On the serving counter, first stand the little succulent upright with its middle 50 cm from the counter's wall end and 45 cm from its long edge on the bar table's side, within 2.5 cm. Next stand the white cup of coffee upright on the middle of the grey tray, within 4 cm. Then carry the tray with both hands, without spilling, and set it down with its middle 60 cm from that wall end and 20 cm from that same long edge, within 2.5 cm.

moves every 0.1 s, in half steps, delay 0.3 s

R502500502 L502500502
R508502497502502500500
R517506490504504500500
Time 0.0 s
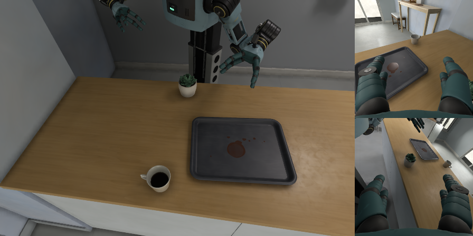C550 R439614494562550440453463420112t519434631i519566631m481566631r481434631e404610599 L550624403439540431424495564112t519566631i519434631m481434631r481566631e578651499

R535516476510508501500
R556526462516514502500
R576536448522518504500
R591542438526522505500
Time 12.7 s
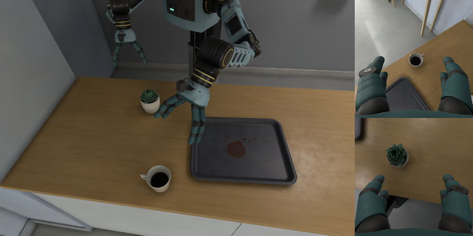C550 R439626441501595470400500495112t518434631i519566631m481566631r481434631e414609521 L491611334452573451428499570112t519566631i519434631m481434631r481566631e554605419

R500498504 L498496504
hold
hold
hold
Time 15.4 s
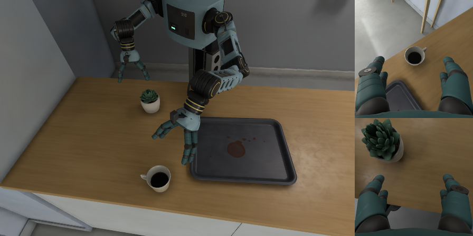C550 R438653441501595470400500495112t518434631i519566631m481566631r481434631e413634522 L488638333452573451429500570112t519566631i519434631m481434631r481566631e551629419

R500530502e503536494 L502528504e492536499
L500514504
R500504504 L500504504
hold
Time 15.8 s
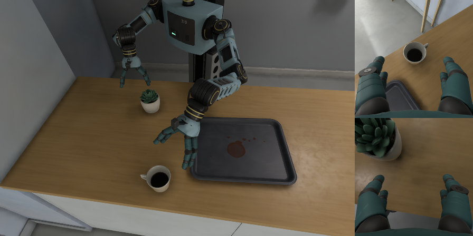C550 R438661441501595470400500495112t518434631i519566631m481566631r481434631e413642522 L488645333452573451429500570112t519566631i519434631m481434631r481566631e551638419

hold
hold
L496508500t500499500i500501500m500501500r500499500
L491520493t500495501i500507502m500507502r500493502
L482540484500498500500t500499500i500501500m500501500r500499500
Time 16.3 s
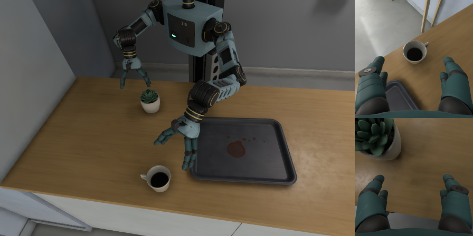C550 R438662442501595470400500495112t518434631i519566631m481566631r481434631e413644522 L488646334452573451429500570112t519566631i519434631m481434631r481566631e551640419

L471556475t500496501i500506502m500506502r500494502
L464570466500498498500t500501499i500498499m500498499r500502499
L458576461
L460570463
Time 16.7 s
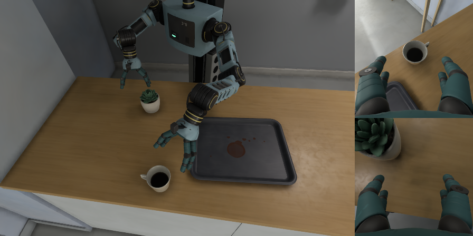C550 R438662442501595470400500495112t518434631i519566631m481566631r481434631e413644522 L486650332452573451428500570110t519563632i519437632m481437632r481563632e548641419

L465558468t500501500
L473544475
L478534483
hold
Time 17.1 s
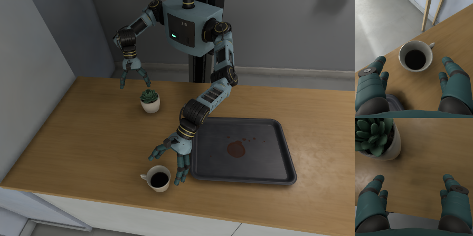C550 R438662441501595470400500495112t518434631i519566631m481566631r481434631e413644522 L481661326453574452428500570111t519564631i519436631m481436631r481564631e541639419

L492510499
L498502504
hold
hold
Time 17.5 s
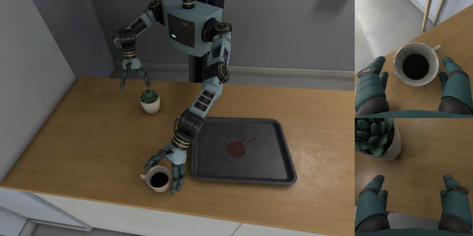C550 R438662442501595470400500495112t518434631i519566631m481566631r481434631e413644522 L477667322453574452428500570112t519564631i519435631m481435631r481565631e531633420

hold
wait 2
L503498508
hold
hold
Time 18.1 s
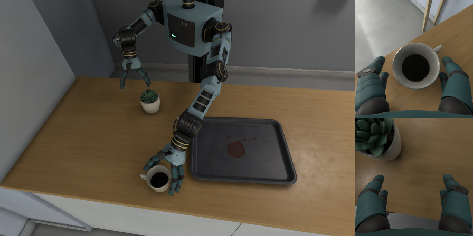C550 R438662441501595470400500495112t518434631i519566631m481566631r481434631e413644522 L476668321453574451428500569112t519564631i519435631m481435631r481565631e530633420

hold
hold
hold
Lt500495500i500505500m500505500r500495500
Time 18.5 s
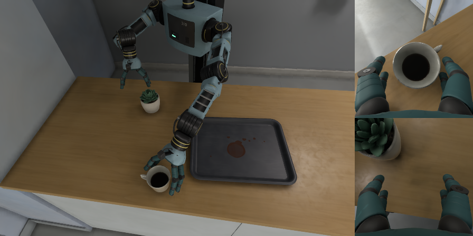C550 R438662441501595470400500495112t518434631i519566631m481566631r481434631e413644522 L477668322453574451428500569112t519564631i519435631m481435631r481565631e531634420

hold
Lt500495500i500505500m500505500r500495500
Lt500495500i500505500m500505500r500495500
Lt500495500i500505500m500505500r500495500
Lt500496500i500505500m500505500r500495500
Lt500496500i500504500m500504500r500496500
Lt500496500i500504500m500504500r500496500
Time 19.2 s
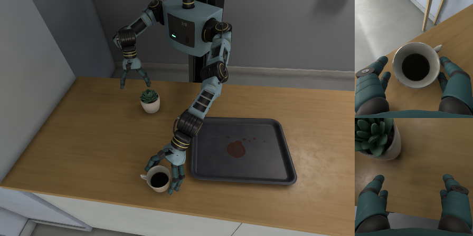C550 R438662441501595470400500495112t518434631i519566631m481566631r481434631e413644522 L477668322453574451428500569098t519557631i519442631m481442631r481558631e531634420

Lt500496500i500504500m500504500r500496500
Lt500501500i500504500m500504500r500496500
Li500504500m500504500r500496500
Lt500502500i500505500m500505500r500496500
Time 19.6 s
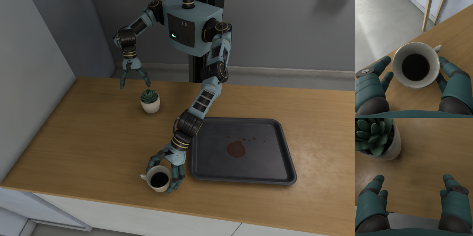C550 R438662442501595470400500495112t518434631i519566631m481566631r481434631e413644522 L477668322453574451428500569087t519551631i519448631m481448631r481552631e531634420

Lr500496500
Li500505500m500505500r500495500
Li500505500m500505500r500495500
Li500505500m500505500r500495500
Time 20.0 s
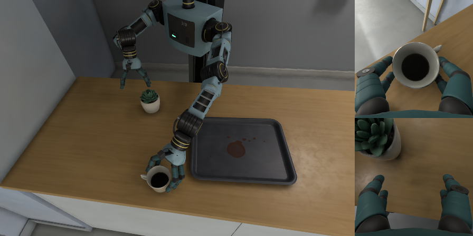C550 R438662441501595470400500495112t518434631i519566631m481566631r481434631e413644522 L477668322453574451428500569085t519553631i519452631m481452631r481548631e531634420

Li500505500m500505500r500495500
Li500500499m500505500r500495500
Li500499500m500505500r500500499
Lm500505500
L501496506500500500500m500505500r500501500
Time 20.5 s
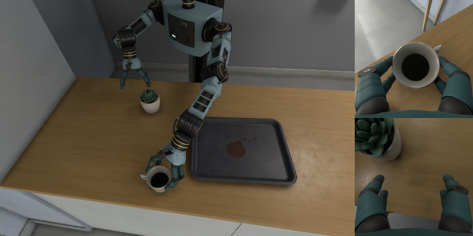C550 R438662441501595470400500495112t518434631i519566631m481566631r481434631e413644522 L477668322453574451428500569080t519553631i519457631m481458631r481543631e531634420

Lm500505500
Lm500505500
Lm500505500
Lt500496500i500506500m500506499r500493500
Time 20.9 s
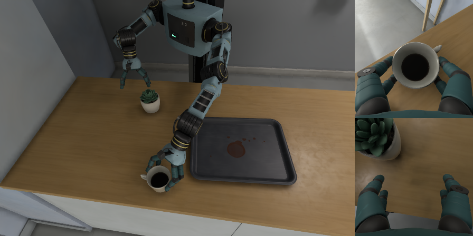C550 R438662441501595470400500495112t518434631i519566631m481566631r481434631e413644522 L477668322453574451428500569081t519553631i519456631m481464631r481543631e531633420

Lt500487501i500520499m500518496r500480498
Lt500479500i500531495m500529491r500468494
Lt500478500i500533494m500532490r500466493
Li500533493
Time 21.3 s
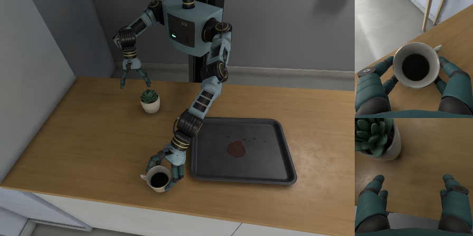C550 R438662441501595470400500495112t518434631i519566631m481566631r481434631e413644522 L477668322453574451428500569077t519552631i519458631m481467631r481542631e531633420

hold
hold
L503486508500496500500
L505474509500492500500
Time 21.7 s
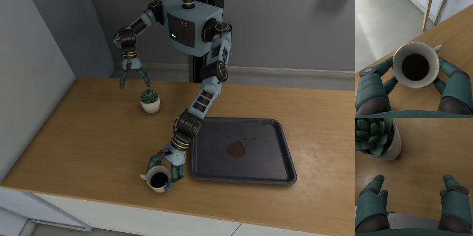C550 R438662441501595470400500495112t518434631i519566631m481566631r481434631e413644522 L477668322453574451428500569073t519549631i519459631m481468631r481540631e531633420

L511454511500486500500
L518438516500480502500
L536432524500472502500
L553434532500466502500
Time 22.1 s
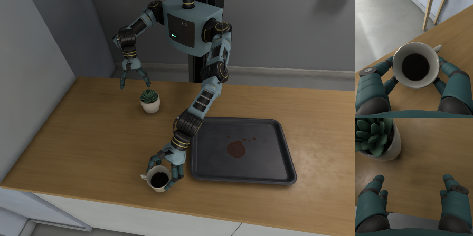C550 R438662441501595470400500495112t518434631i519566631m481566631r481434631e413644522 L477666322455574451426500568073t519549631i519459631m481468631r481540631e532634420

L576450541500462500500
L595466549498460500500e596544505
L609482554500460500500
L616488557500458500500
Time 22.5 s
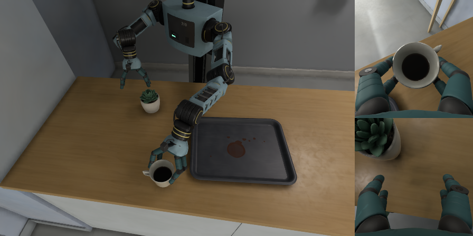C550 R438662441501595470400500495112t518434631i519566631m481566631r481434631e413644522 L483657324462574444417500556073t519549631i519459631m481468631r481540631e543639419

L620492557500458500500
L620494559500458500500
L620496561500458500500
L618498563500458500500
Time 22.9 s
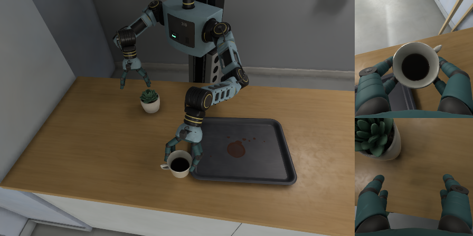C550 R438662441501595470400500495112t518434631i519566631m481566631r481434631e413645522 L497654331474574438408500539073t519549631i519459631m481468631r481540631e556644420

L618500565502456500500e600468539
L616500565502456500500
L612500565500458500500
L600500561500462498500e588330558
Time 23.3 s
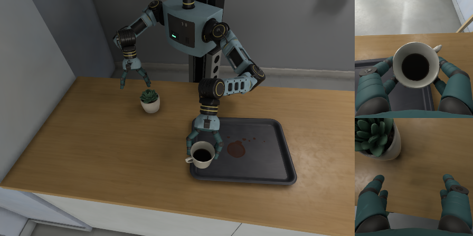C550 R438662441501595470400500495112t518434631i519566631m481566631r481434631e413645522 L516654339488574433401500517073t519549631i519459631m481468631r481540631e574643425

L592502562500466498500e565308566
L591504564502464498500e541332567
L590518560502466500500
L581534549502470500500
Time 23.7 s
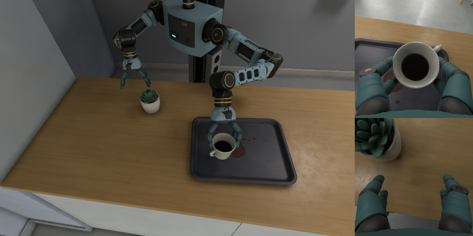C550 R438662441501595470400500495112t518434631i519566631m481566631r481434631e413645522 L536655349505574432400499492073t519549631i519459631m481468631r481540631e594620436

L559544535502478500500
L536546520
L517540512
L507534509
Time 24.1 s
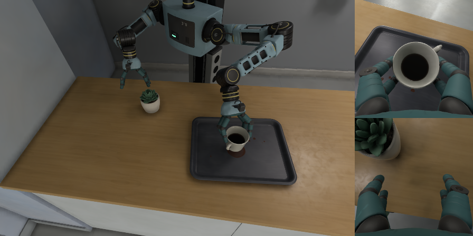C550 R438662442501595470400500495112t518434631i519566631m481566631r481434631e413644522 L547658357515574434403500477073t519549631i519459631m481468631r481540631e597606443

L501524506
hold
hold
hold
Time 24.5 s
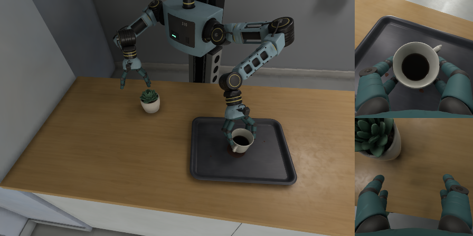C550 R438662441501595470400500495112t518434631i519566631m481566631r481434631e413644522 L552666359519574436404500471073t519549631i519459631m481468631r481540631e597605444

hold
Lt500481500i500531494m500530491r500469494
L502502502t500491500i500515498m500515497r500485498
Lt500501500i500499500m500499500r500501500
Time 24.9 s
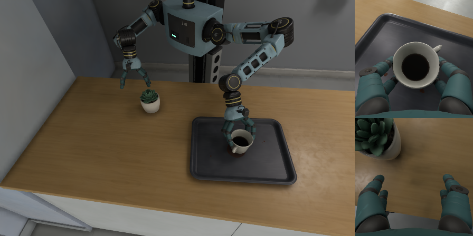C550 R438662442501595470400500495112t518434631i519566631m481566631r481434631e413644522 L552667360519574436404500471073t519549631i519459631m481468631r481540631e597605444

Lt500502500i500498500m500498500r500502500
Lt500504500i500496500m500496500r500504500
Lt500511500i500487500m500481500r500515500
Lt500517500i500478500m500468500r500522501
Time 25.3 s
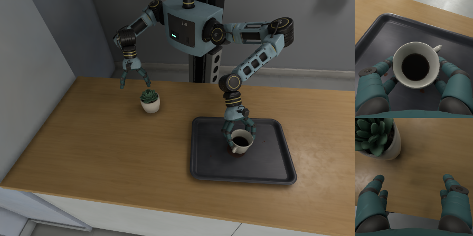C550 R438662442501595470400500495112t518434631i519566631m481566631r481434631e414644522 L552667360519574436404500471077t519550631i519457631m481467631r481541631e597605444

L500496504t500512500i500480500m500475500r500520500
Lm500483499
hold
Lt500499500r500502500
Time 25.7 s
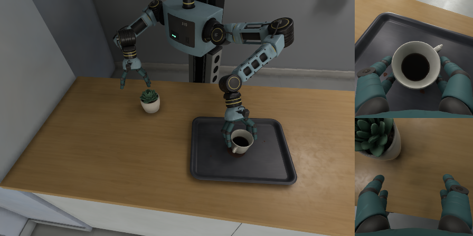C550 R438662441501595470400500495112t518434631i519566631m481566631r481434631e413644522 L552668359519574436404500471107t519565631i519442632m481445632r481558632e597605444

L500492504
L499482510500504500500
L496464518500508500500
L495444526500514500500
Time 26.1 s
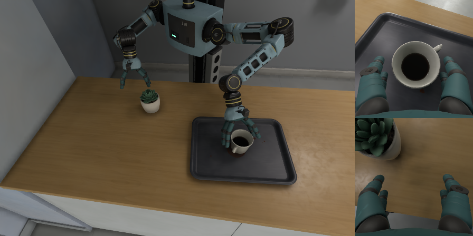C550 R438662441501595470400500495112t518434631i519566631m481566631r481434631e413644522 L552667360519574436404500471112t519566631i519433631m481434631r481566631e597605444

L493428529500516500500
L492420533500518500500
L493426531500518500500
L495440526500514500500
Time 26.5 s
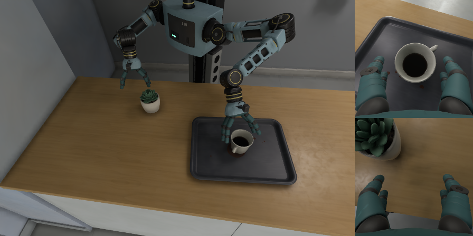C550 R438662441501595470400500495112t518434631i519566631m481566631r481434631e413644522 L551660362515574435403500477112t519566631i519433631m481434631r481566631e598600448

L496460518500510500500
hold
hold
hold
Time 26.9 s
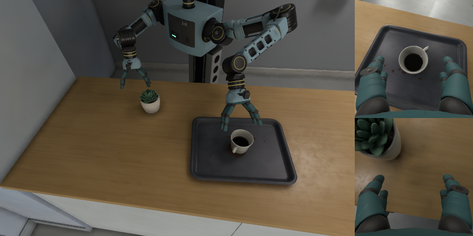C550 R438662442501595470400500495112t518434631i519566631m481566631r481434631e413644522 L550651366510574434401500485112t519566631i519433631m481434631r481566631e600596453

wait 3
L500498502
L500498500
hold
hold
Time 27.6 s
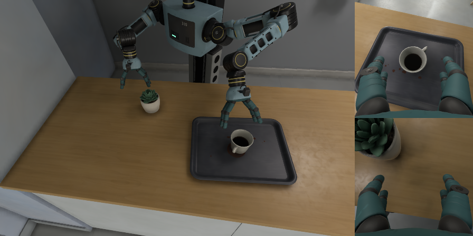C550 R438662442501595470400500495112t518434631i519566631m481566631r481434631e414644522 L550649367509574434401500486112t519566631i519433631m481434631r481566631e600595455

hold
R502498504t500501501i500499500m500499500r500501500 L500498502t500499500i500502500m500501500r500499500
R513494506498502498500t500513501i500488500m500488500r500512500e496492502 L504498496502500502500t500488500i500513500m500512500r500488500
R529488509494502497500t500513500e492486503 L511498489506502503500
R555480514489502495500t500511499i500489499m500489499r500511499e494490503 L521500476510504503500t500489499i500510499m500511499r500489499
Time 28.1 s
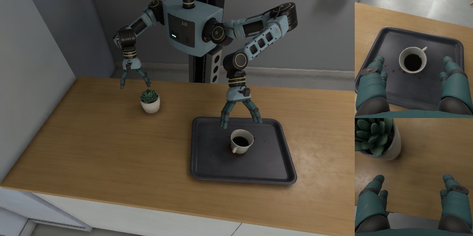C550 R438662442501595470400500495112t518434631i519565631m481566631r481434631e413644522 L550649366509574434401500486112t519566631i519434631m481434631r481566631e600596455

R578472519483502492500t500510499i500490499m500490499r500510499 L532502465514506504500t500489499i500510499m500510499r500490499
R602464521479502488500t500512500i500489500m500489500r500511500 L543502454517508506500t500488500i500510500m500511500r500489500
R619460519475502487500t500512500i500488500m500488500r500512500 L552504449519510506500t500487500i500512500m500512500r500488500
R627458512471502485500t500512500i500488500m500487500r500512500 L556506448521510508500t500487500i500512500m500513500r500488500
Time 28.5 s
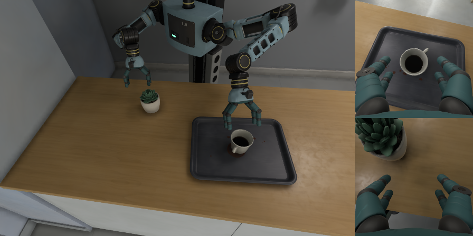C550 R443660442502594467400501496089t518448631i519553631m481554631r481446631e413643522 L552650364508577436401499487090t519552631i519446631m481446631r481554631e600596454

R632460504468502482500t500512500i500488500m500488500r500511500 L562508450523510509500t500488500i500511500m500512500r500489500
R632464490466502482500t500512500i500488500m500488500r500512500 L567510457525510509500t500488500i500511500m500512500r500488500
R631472476462504480500t500505500i500488500m500488500r500512500 L570514465527512509500t500495500i500512500m500512500r500488500
R624480455460504480500t500505500i500495500m500495500r500506500 L573516474527512509500t500495500i500510500m500505500r500495500
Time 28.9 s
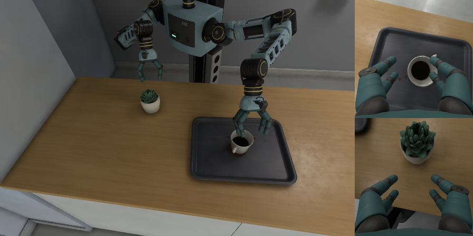C550 R462654444508588454400507497061t518462631i519540631m481540631r481459631e415645520 L560651356502584445400497492061t519536631i519459631m481460631r481540631e600600451

R614488436456504477500t500504500i500495500m500495500r500505500 L576520482529512509500i500505500m500505500r500495500
R596500416456504479500t500503499i500497499r500503499 L577522494529512509500i500503499m500504499r500496499
R579512400456504479500t500506499i500489498m500489498r500510498 L576524504529512507500t500492498i500510497m500512497r500487497
R559520386458504481500t500502499i500496499m500497499r500504499 L575526514527512507500t500498499i500504499m500503499r500496499
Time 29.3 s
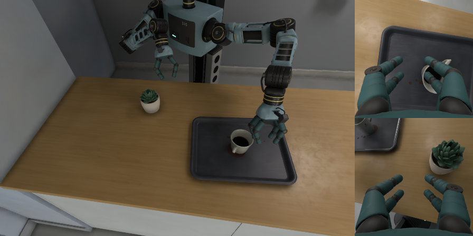C550 R484649437516574435402518497040t518472631i519529631m481529631r481470631e425648514 L572654350493592460400492498039t519527631i519472631m481471631r481530631e599608445

R542528378462504482500t500506499i500492498m500492498r500508498 L574526522525512507500t500501501i500500501m500499501r500501501
R526536374464504484500t500498501i500504501m500503501r500498501e550522485 L571528528525512507500t500504501
R514540373466502484500t500497501i500504501r500497501e546510483 L569528534525510507500i500497501r500503501
R505542378469502487500e546504483 L562526537523510507500
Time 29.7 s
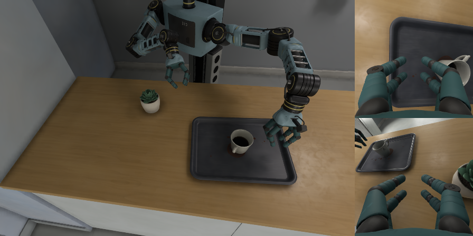C550 R495651420521557420404528494029t518477630i519522630m481523630r481477630e433653511 L584658350486596476401487503031t519524630i519477630m481477630r481523630e597613440

R498540389473502489500e550500481 L556524538519508506500
R493532413479502492500e546498483 L545520533516506504500
R493524437485502494500e534490486 L533514528512504503500
R492516463490502497500e519490490 L520508522508502501500
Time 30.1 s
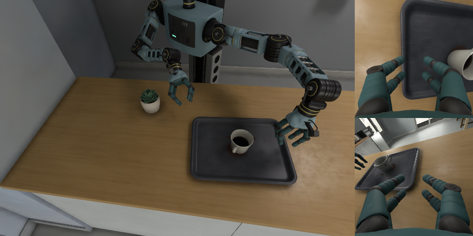C550 R498657400524542412406534491035t518474631i519525631m481525631r481475631e441654508 L594662355481598489402482507036t519526631i519474631m481474631r481526631e595619437

hold
hold
hold
hold
